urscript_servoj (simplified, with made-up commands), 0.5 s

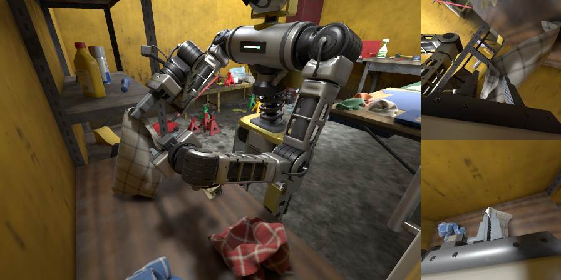R joints 46 2 -52 114 -4 -107 -126, 492 5 1097, 80 2 -60, -2 -100 -7, 4. L joints 19 3 1 93 82 -94 -41, 446 41 1011, 2 -98 -20, 89 11 -44, 51. Torso joints 484. Base. Camera 580 517 1269, -46 -76 -46, -85 52 -2
right: servoj([0.8037, 0.0328, -0.9033, 1.9813, -0.0641, -1.8613, -2.1908])
right: rq_move(247)
left: servoj([0.3348, 0.0591, 0.0142, 1.6246, 1.4298, -1.6364, -0.7201])
left: rq_move(136)
set_torso([0.484])
set_base([0.000, 0.000, 0.0000])

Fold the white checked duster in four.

right: rq_move(255)
left: servoj([0.3358, 0.0360, -0.0121, 1.6177, 1.4044, -1.6093, -0.7221])
